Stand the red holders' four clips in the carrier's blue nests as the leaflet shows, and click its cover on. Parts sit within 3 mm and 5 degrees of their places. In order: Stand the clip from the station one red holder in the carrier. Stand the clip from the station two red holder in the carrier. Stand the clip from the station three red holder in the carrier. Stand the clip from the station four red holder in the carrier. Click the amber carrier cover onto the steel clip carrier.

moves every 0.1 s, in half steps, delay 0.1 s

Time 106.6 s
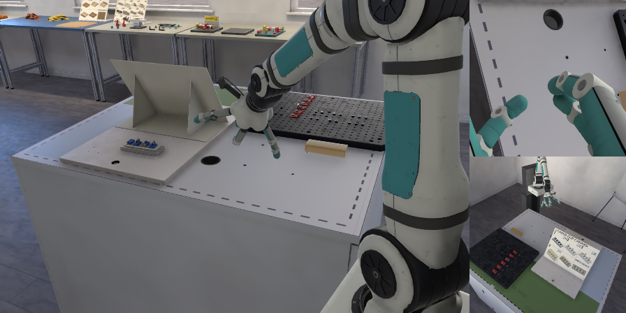C527 R503607504473571565596524514150t500382627i513496647m508511647r431595629l471490646e554514382

B496497501
B495493502
B490486505
B484478507
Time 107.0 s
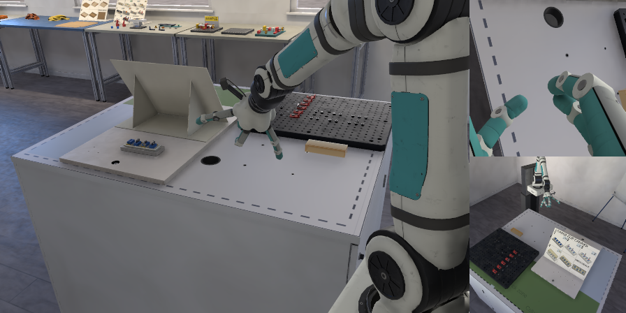C527 R505607503473572564596523514150t500382627i513496647m508511647r431595629l471490646e558514381

B479471509
B475466511
B472461513
B470457514
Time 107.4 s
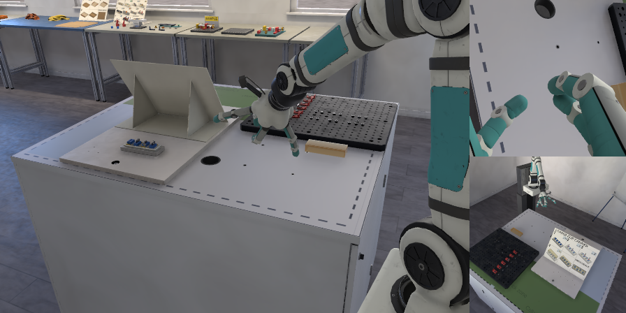C527 R517607506471571564596523517150t500382627i513496647m508511647r431595629l471490646e572514385

B468455514
B467453515
B467453516
B467454515
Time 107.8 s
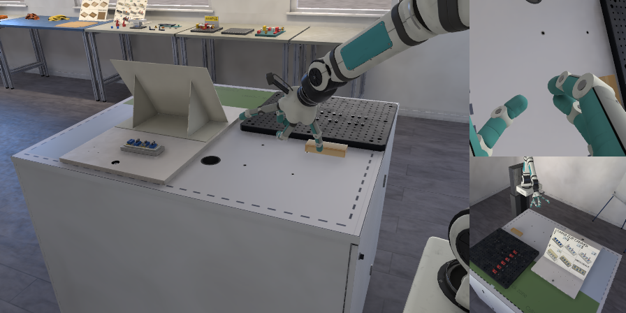C527 R533607511468572562595523522150t500382627i513496647m508511647r431595629l471490646e593514392

B468456514
B471459513
B474463512
B477469510
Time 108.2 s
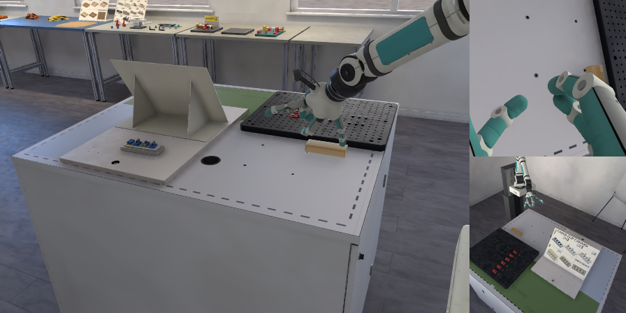C527 R549607517466571561594524526150t500382627i513496647m508511647r431595629l471490646e614514400

B482475508
B487482506
B492489504
B497495502
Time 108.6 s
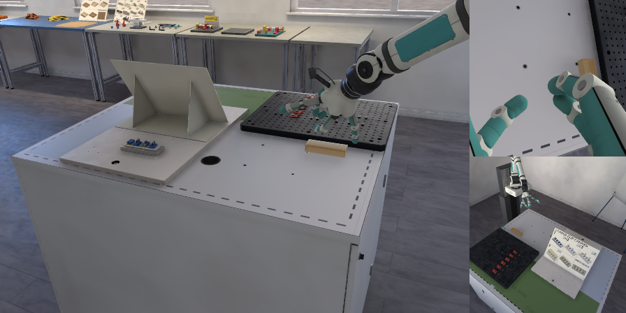C527 R558607520464572560593524528150t500382627i513496647m508511647r431595629l471490646e627514406

B499496501
B499493502
B499488504
B498482505
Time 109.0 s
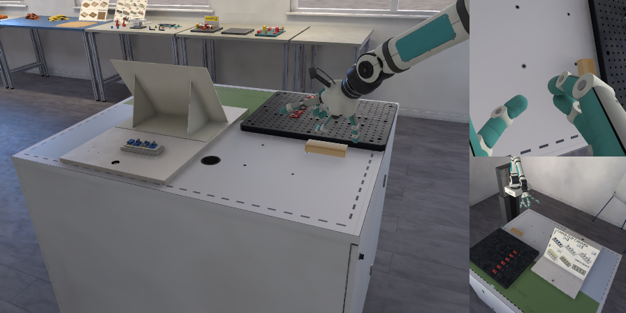C527 R558607521464571560593523528150t500382627i513496647m508511647r431595629l471490646e629514407

B497477506
B497472507
B497468509
B496464510
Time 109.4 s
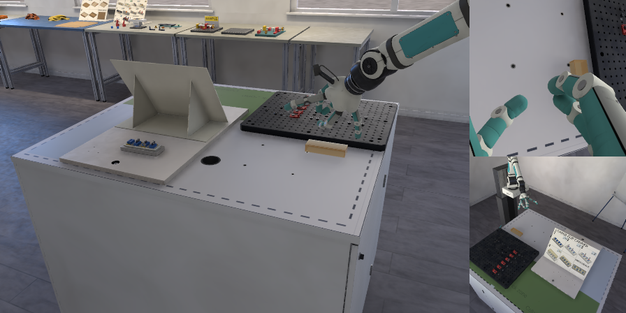C527 R562607528463571559592523530150t500382627i513496647m508511647r431595629l471490646e634514415

B496459511
B495455512
B495451513
B495448514
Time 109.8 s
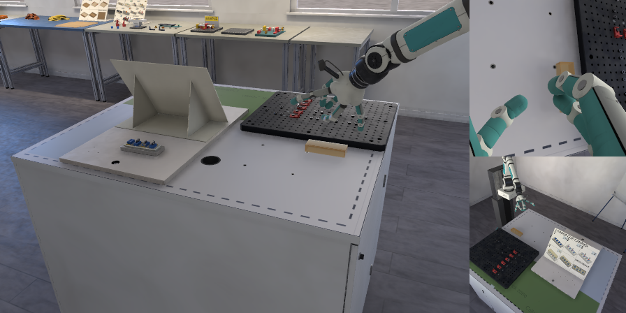C527 R567607540461572558591523533150t500382627i513496647m508511647r431595629l471490646e643514429

B494445515
B494442516
B494439517
B494437518
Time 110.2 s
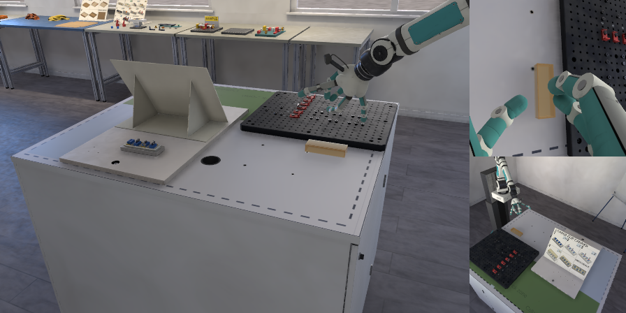C527 R574607557458571556590523538150t500382627i513496647m508511647r431595629l471490646e654514449

B493435518
B493434518
B493433518
B493432519
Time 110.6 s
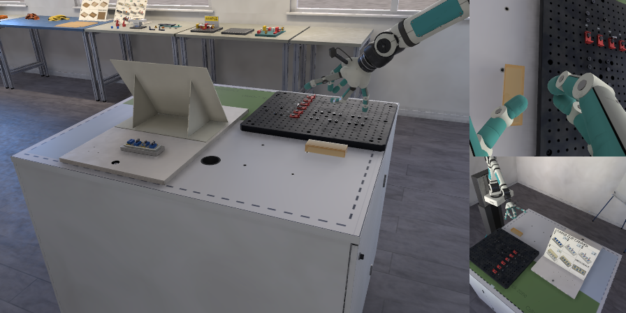C527 R580607576455571553587523543150t500382627i513496647m508511647r431595629l471490646e667514473

B493431519
B493431519
B493432518
B493433518
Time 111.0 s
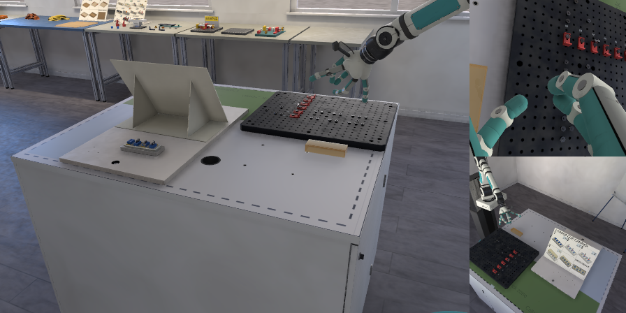C527 R586607598452572551585523548150t500382627i513496647m508511647r431595629l471490646e678514499

B494434518
B494435518
B494437517
B494439517
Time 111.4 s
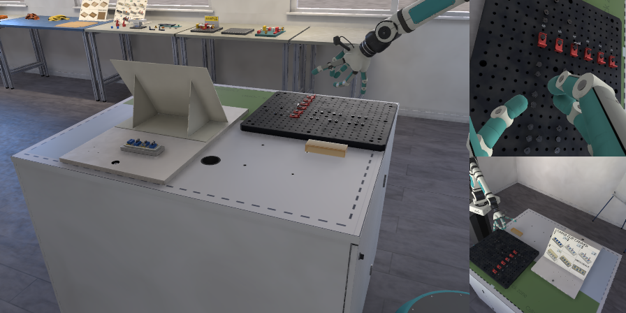C527 R591607618449572548582523552150t500382627i513496647m508511647r431595629l471490646e688514525

B494442516
B494445515
B494448514
B495451513
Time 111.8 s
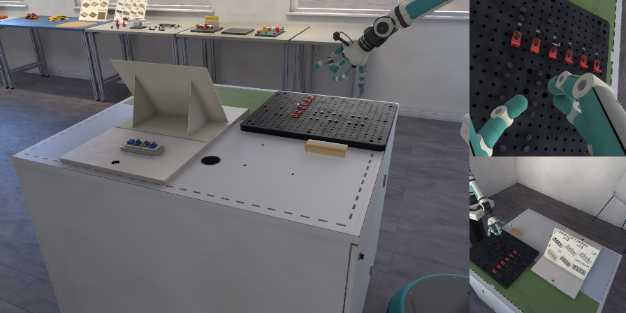C527 R594607636447572545579523556150t500382627i513496647m508511647r431595629l471490646e696514548

B495455512
B496460512
B496464510
B496468509
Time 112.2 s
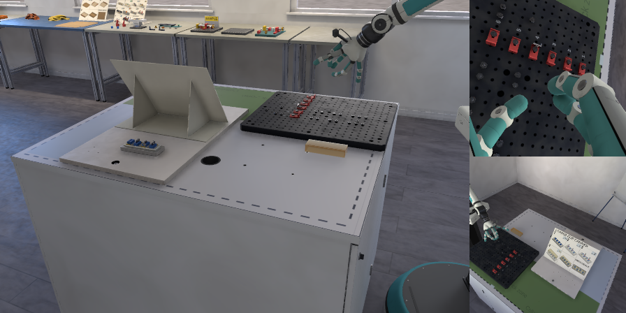C527 R595607650445572543577523559150t500382627i513496647m508511647r431595629l471490646e701514566

B497472508
B498477506
B498483505
B498488504
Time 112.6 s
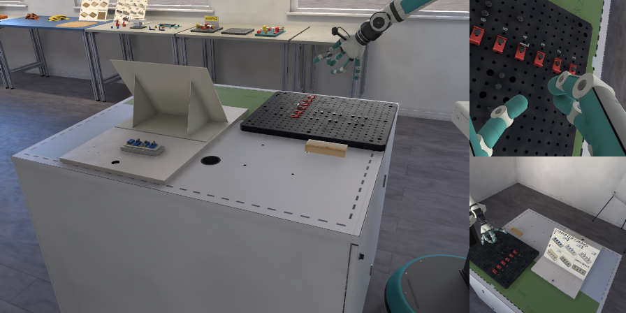C527 R596607658444572542576523561150t500382627i513496647m508511647r431595629l471490646e704514578

B499492502
hold
hold
hold
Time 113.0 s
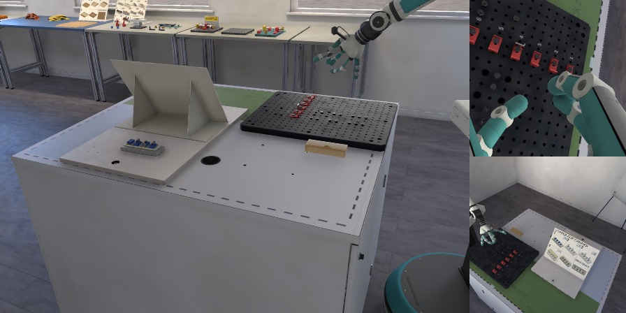C527 R596607660444572542576523561150t500382627i513496647m508511647r431595629l471490646e704514581

hold
hold
R501500501501498499500
R496506501506488489500
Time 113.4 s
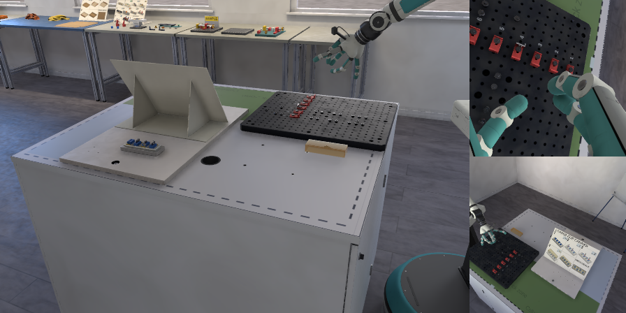C527 R596607660444572542576523561150t500382627i513496647m508511647r431595629l471490646e704514581

R487514501510478479500
R482520504514470475500
R480520505515466472500
R480522503515462469500
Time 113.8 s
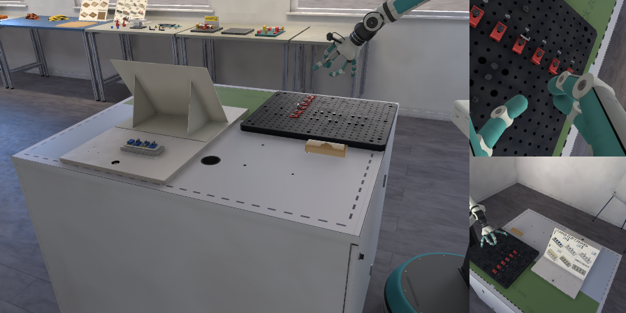C527 R593611660449577539566506575150t500382627i513496647m508511647r431595629l471490646e700515584

R479524504516458468500
R477528505515454466500
R474528505515450466500
R473528504515446466500
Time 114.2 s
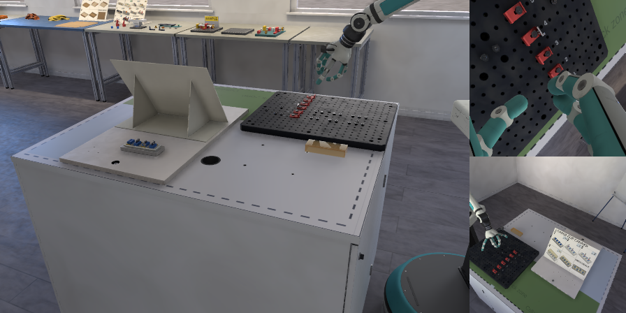C527 R588617661457584532536483592150t500382627i513496647m508511647r431595629l471490646e692518589

R473530504513444465500
R473530504512444466500
R473530504509442469500
R474530505506440469500
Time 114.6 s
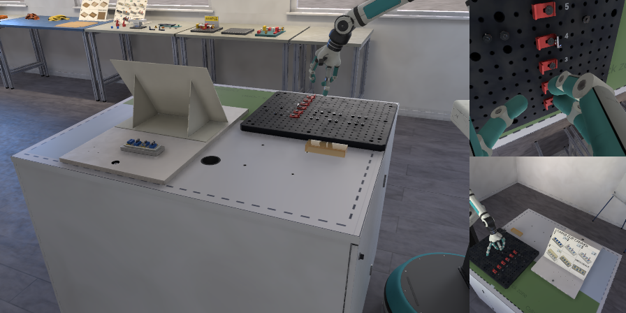C527 R582624662468591525489470595150t500382627i513496647m508511647r431595629l471490646e681523595

R473530507505440470500
R472530505505440473500
R473530504503438475500
R473530504499438476500
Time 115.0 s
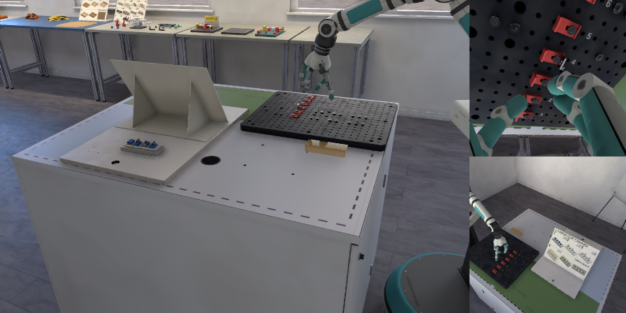C527 R576631663480597516442475577150t500382627i513496647m508511647r431595629l471490646e670532602

R473528504497440477500
R476528504497442480500
R477526503496446482500
R479522504495450486500
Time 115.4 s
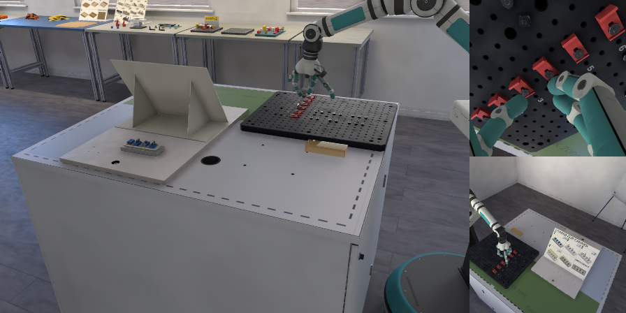C527 R570638663491599507410489543150t500382627i513496647m508511647r431595629l471490646e660543607

R482520504493454487500
R484520504494458489500
R484518501494464491500
R492508500497480494500
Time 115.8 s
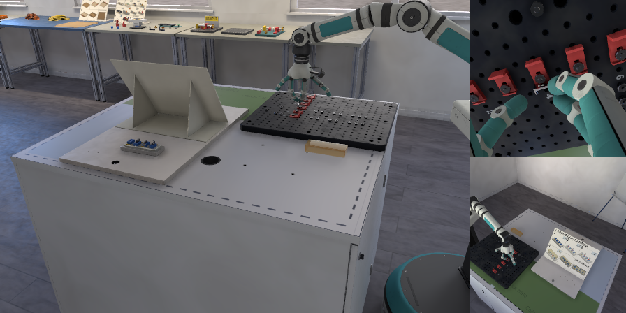C527 R566643664500600501401500511150t500382627i513496647m508511647r431595629l471490646e652555612

R500502500499494499500
hold
hold
hold
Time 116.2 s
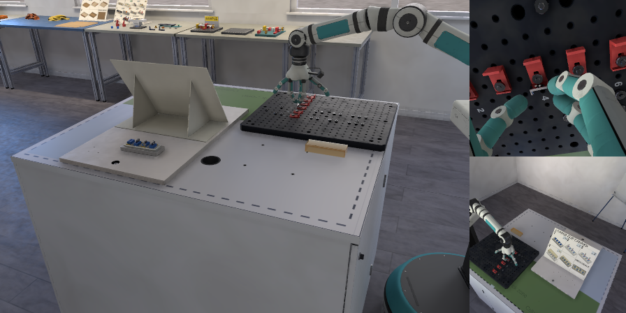C527 R565644664501600500400501505150t500382627i513496647m508511647r431595629l471490646e650560613

hold
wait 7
R501510504501500501500
R500524508
R500526506500500503500
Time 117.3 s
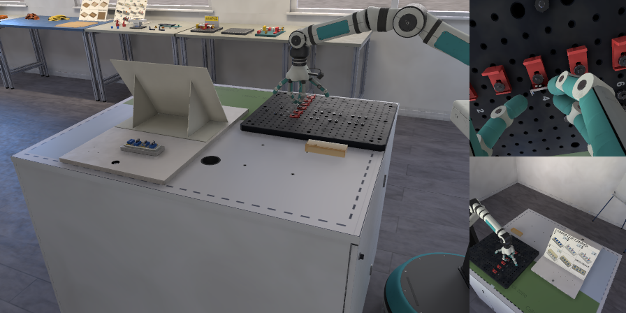C527 R565646665501600500400501505150t500382627i513496647m508511647r431595629l471490646e650560613

R501518501
R503512500
R503512497
hold
